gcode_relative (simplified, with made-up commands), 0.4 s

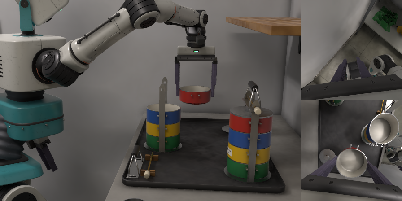R 480 -421 979, 1 0 -100, -63 77 -1, 112. L 211 158 589, 29 -22 -93, -6 -98 21, 40. Base. Camera -541 -1242 1265, 68 70 -24, 72 -70 0

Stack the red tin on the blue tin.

T1 G91 G1 X-48.0 Y-21.5 Z80.6 A0.1 B0.3 C-0.5 S102.1
